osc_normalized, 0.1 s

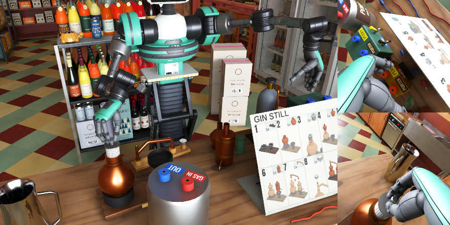R 576 -388 284, 22 -2 -98, 53 -84 13, 5, tips 15 33 123, 21 52 124, 5 55 125, -12 49 122, -28 50 109. L 587 356 385, -4 -49 -87, 4 -87 49, 96, tips 15 12 123, 21 -106 124, 4 -106 125, -13 -107 122, -28 -104 102. Base. Camera 1425 -421 811, -85 24 -46, 29 96 -3

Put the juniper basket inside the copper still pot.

[0.000, -0.002, -0.054, 0.000, 0.000, 0.000, 1.00, 0.000, 0.000, 0.000, 0.000, 0.000, 0.000, 0.000, 0.000, 0.000, 0.000, 0.000, 0.000, 0.000, 0.000, 0.000, 0.000, 0.000, 0.000, 0.000, 0.000, 0.000, -1.00, 0.000, 0.000, 0.000, 0.000, 0.000, 0.000, 0.000, 0.000, 0.000, 0.000, 0.000, 0.000, 0.000, 0.000, 0.000, 0.000, 0.000, 0.000]
